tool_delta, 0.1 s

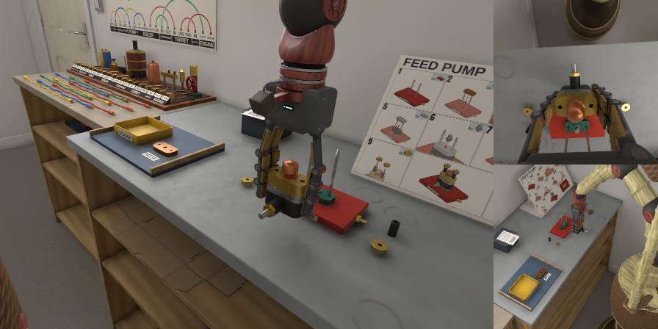R 82 264 427, 0 100 0, -74 0 67, 69. Camera 1194, 3 45 89, 100 -6 0

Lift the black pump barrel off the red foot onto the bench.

R508500524500500500491
